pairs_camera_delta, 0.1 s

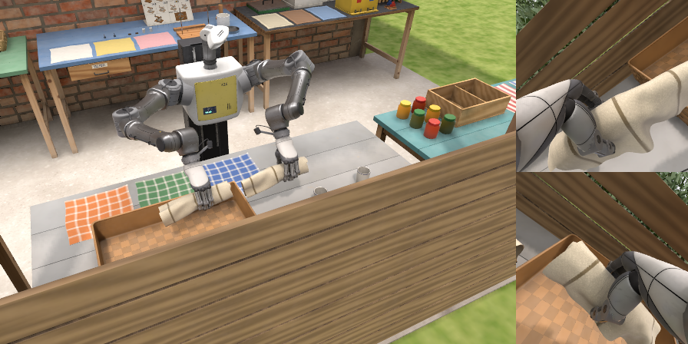R -195 102 1459, -1 78 62, 42 57 -71, 51, tips 13 15 134, 24 85 136, 6 81 141, -12 85 131. L 103 9 1578, 0 78 63, -42 -57 71, 54, tips 11 -5 134, 25 -76 136, 7 -76 136, -11 -77 132. Base. Camera 1188, 0 -78 -62

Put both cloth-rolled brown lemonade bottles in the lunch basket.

R: position x=+0 y=-2 z=-1 rotation rx=+0.0 ry=-0.1 rz=+0.1 grip=-15 thumb thumb_x=+5 thumb_y=+44 thumb_z=-12 index index_x=+0 index_y=-11 index_z=-1 middle middle_x=-1 middle_y=-35 middle_z=-12 ring ring_x=+0 ring_y=-4 ring_z=+0 | L: position x=+0 y=-2 z=-1 rotation rx=+0.1 ry=+0.0 rz=+0.0 grip=-15 thumb thumb_x=+4 thumb_y=-42 thumb_z=-7 index index_x=-3 index_y=+23 index_z=-7 middle middle_x=-1 middle_y=+15 middle_z=-5 ring ring_x=+0 ring_y=+7 ring_z=-2 | base forward=+2 left=-8 turn_left=+0.0
